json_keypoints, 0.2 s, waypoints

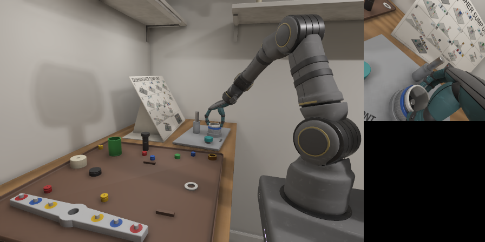R 350 -366 69, 0 -1 -100, 96 -29 0, 48, tips 13 9 105, 21 69 105, 6 70 105. Base. Camera 260 514 283, 26 -94 -23, -96 -27 3
{"arm": {"points": [349.8, -363.9, 188.7, 317.2, -355.7, 68.6, 382.6, -375.5, 68.9], "thumb": [12.7, 8.5, 104.5], "index": [20.6, 69.3, 105.3], "middle": [5.6, 69.6, 105.2]}, "base": [0.0, 0.0, 0.000]}

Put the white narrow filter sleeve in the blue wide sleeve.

{"arm": {"points": [350.6, -359.1, 207.4, 316.4, -350.5, 87.2, 385.3, -371.3, 87.7], "thumb": [12.7, 7.1, 104.6], "index": [20.6, 70.9, 105.3], "middle": [5.6, 71.1, 105.2]}, "base": [-0.1, 0.1, 0.000]}
